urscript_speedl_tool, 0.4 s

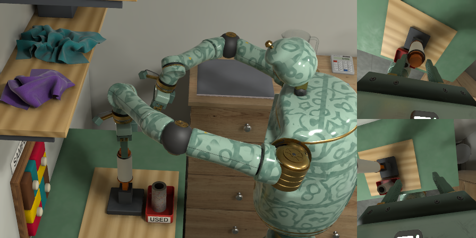R -61 1219 1728, -34 94 1, 1 0 100, 80. L -146 1226 1538, 0 100 -1, -13 1 99, 50. Base. Camera 1481, 2 58 81, 100 -3 0

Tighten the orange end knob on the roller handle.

speedl(in_tool([0.000, 0.000, 0.000, 0.00, 0.00, 0.00]), a=5) # right
rq_move(69) # right
speedl(in_tool([0.001, -0.015, -0.074, -0.02, 0.03, -0.01]), a=5) # left
rq_move(138) # left
set_base([0.000, 0.000, 0.000])
